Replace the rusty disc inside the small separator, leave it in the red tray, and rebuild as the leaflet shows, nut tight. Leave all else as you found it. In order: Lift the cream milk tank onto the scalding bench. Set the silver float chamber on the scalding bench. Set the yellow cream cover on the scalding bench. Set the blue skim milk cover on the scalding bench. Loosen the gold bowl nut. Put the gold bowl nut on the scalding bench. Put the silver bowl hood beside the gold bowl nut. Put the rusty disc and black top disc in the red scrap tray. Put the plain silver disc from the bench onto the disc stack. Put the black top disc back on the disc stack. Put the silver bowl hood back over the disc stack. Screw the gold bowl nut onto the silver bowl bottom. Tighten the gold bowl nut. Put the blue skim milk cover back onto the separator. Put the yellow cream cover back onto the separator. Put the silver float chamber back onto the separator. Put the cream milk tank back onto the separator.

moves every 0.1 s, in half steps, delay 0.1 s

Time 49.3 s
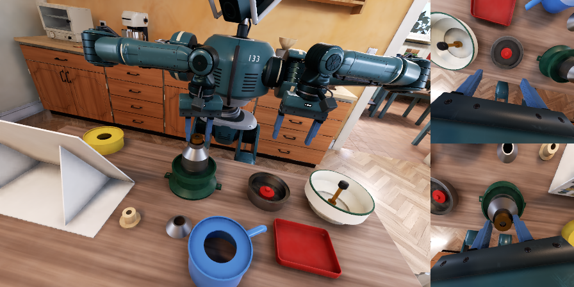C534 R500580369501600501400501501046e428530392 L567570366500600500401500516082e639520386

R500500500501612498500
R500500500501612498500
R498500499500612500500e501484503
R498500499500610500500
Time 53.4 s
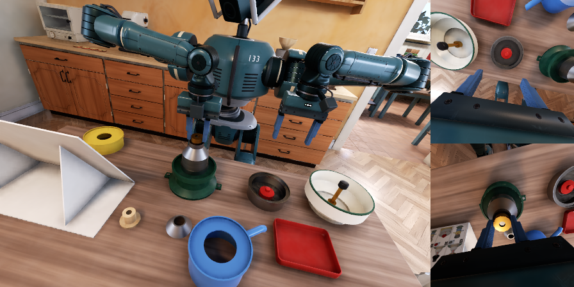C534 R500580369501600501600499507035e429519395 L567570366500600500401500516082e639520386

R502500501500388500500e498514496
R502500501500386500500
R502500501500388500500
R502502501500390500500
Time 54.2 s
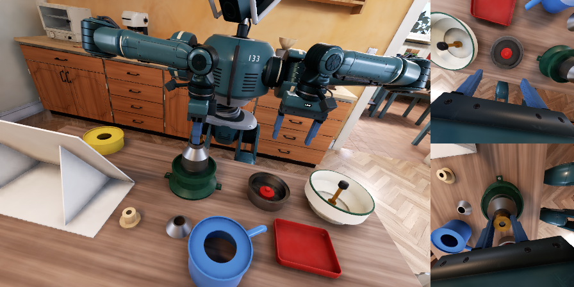C534 R500579369501600501485499599035e428525393 L567570366500600500401500516082e639520386

R502502501500388500500
R502502501500388500500
R502502501501388498500
R502502501501388498500
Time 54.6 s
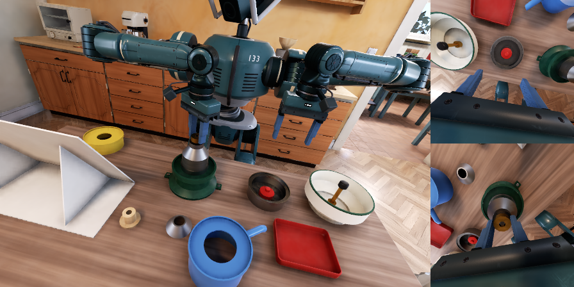C534 R500579369501600501417500556035e428529393 L567570366500600500401500516082e639520386

R502502501500388500500e501506498
R502502501500388500500
R502502501500388500500
R502502501500388500500
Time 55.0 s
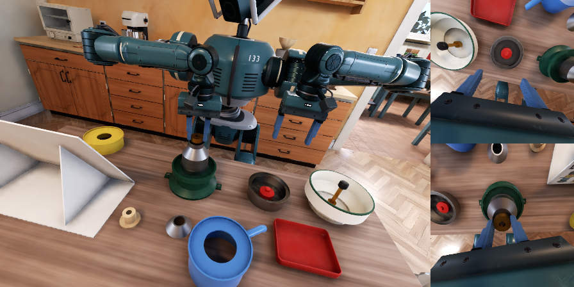C534 R500579369501600501403501477035e428531392 L567570366500600500401500516082e639520386

R502502501500412500500
R502502501500458500500
hold
hold
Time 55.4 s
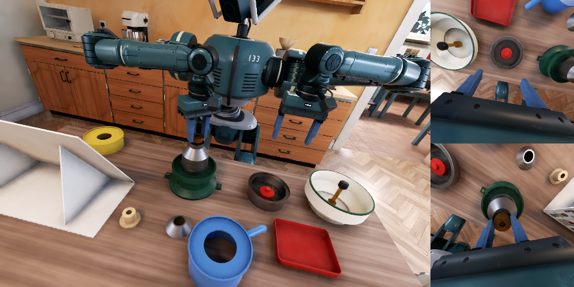C534 R500579369501600501419501441035e428532392 L567570366500600500401500516082e639520386

R502502501500500500511
hold
hold
hold
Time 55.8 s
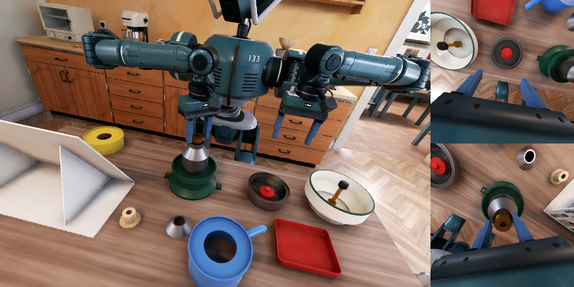C534 R500580369501600501419501441046e428532392 L567570366500600500401500516082e639520386

R500500500500508500500
R500500500500546500500
R500500500500586500500e499490502
R500500500500606500500
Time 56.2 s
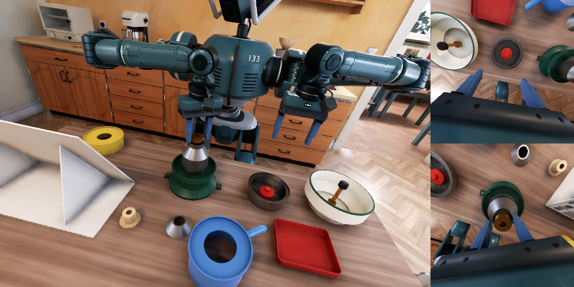C534 R500580369501600501405501470046e428531392 L567570366500600500401500516082e639520386

R500498500500612500500
R500500500501614498500e497484505
R500500500501612498500
R500500500500610500500
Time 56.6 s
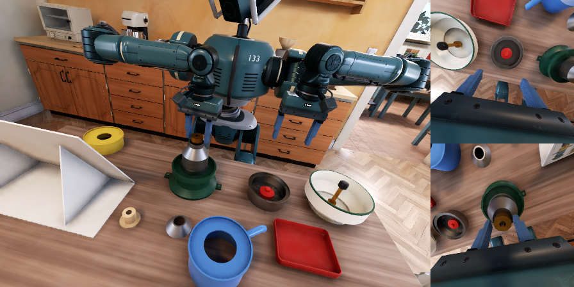C534 R500579369501600501413501550046e428528393 L567570366500600500401500516082e639520386

R500500500500612500500
R500500500500612500500
R498500499500612500500e499480504
R500500500500610500500
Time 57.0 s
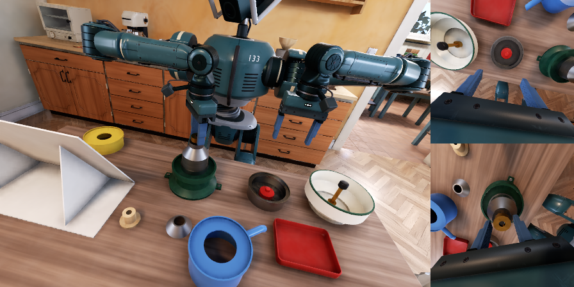C534 R500580369501600501478500598046e428525393 L567570365500600500401500516082e639520386

R500498500500610500500
R500500500500610500500
R500500500500610500500
R500500500500612500500e502482504
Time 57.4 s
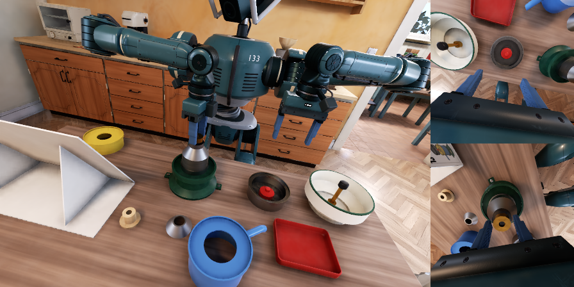C534 R500579369501600501564499577046e429523394 L567570366500600500401500516082e639520386

R500500500500612500500
R500498500500612500500
R500500500500612500500
R500500500500610500500e504478505
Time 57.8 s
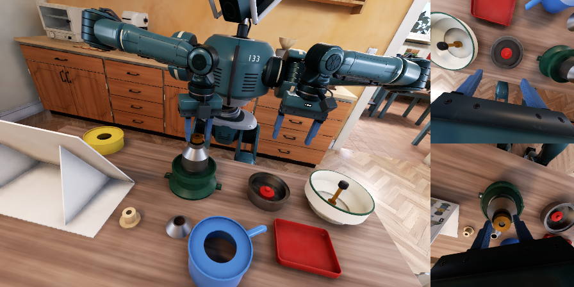C534 R500579369501600501599499515046e429519394 L567570366500600500401500516082e639520386

R500500500500612500500
R500500500500614500500
R500500500501612498500
R500500500500610500500
